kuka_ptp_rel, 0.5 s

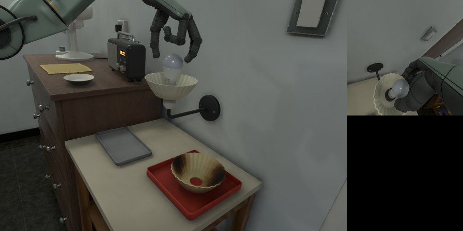R joints -12 39 92 -30 -103 40, 746 56 340, 2 0 -100, 75 -66 1, 72, tips 19 11 149, 31 102 150, 8 102 150, -13 48 79. Torso joints 734. Camera 474 -481 421, 44 80 -40, 89 -44 9

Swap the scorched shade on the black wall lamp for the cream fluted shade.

PTP_REL {A1 3.73, A2 -1.53, A3 10.25, A4 0.68, A5 -6.28, A6 -6.87}
GRIP(93.7)
SET_thumb({thumb_x 0.6, thumb_y -11.7, thumb_z 0.0})
SET_index({index_x -0.2, index_y 11.5, index_z 0.0})
SET_middle({middle_x 0.1, middle_y 11.7, middle_z 0.0})
